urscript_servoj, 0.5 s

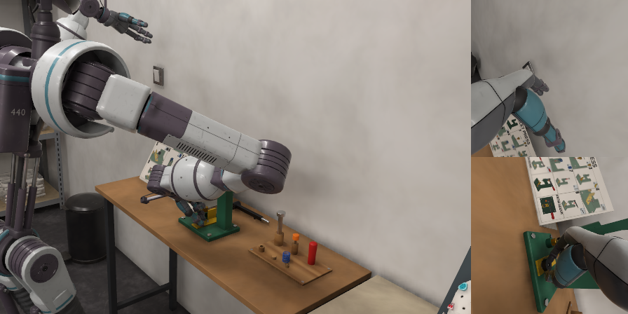R joints 69 50 -108 127 -5 -84 66, 498 -186 43, 27 -46 -84, 91 40 7, 8, tips 17 40 152, 24 80 154, 9 56 78. L joints 60 43 -4 106 61 -85 104, 757 335 644, 48 -84 -27, -71 -55 44, 119, tips 21 14 152, 30 -130 154, 6 -130 154. Torso joints 549. Base. Camera -735 -1159 837, 78 53 -33, 57 -82 5
servoj([1.2121, 0.8709, -1.8871, 2.2169, -0.0855, -1.4730, 1.1463]) # right
rq_move(239) # right
set_thumb([0.017, 0.040, 0.152]) # right
set_index([0.024, 0.080, 0.154]) # right
set_middle([0.009, 0.056, 0.078]) # right
servoj([1.0551, 0.7569, -0.0623, 1.8532, 1.0633, -1.4822, 1.8086]) # left
rq_move(0) # left
set_thumb([0.021, 0.014, 0.152]) # left
set_index([0.030, -0.130, 0.154]) # left
set_middle([0.006, -0.130, 0.154]) # left
set_torso([0.549])
set_base([0.000, 0.000, 0.0000])

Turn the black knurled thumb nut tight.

servoj([1.2102, 0.8668, -1.8835, 2.2225, -0.0768, -1.4746, 1.1493]) # right
rq_move(235) # right
set_thumb([0.017, 0.039, 0.152]) # right
set_index([0.024, 0.081, 0.154]) # right
set_thumb([0.021, 0.013, 0.152]) # left
set_base([0.000, 0.000, 0.0003])
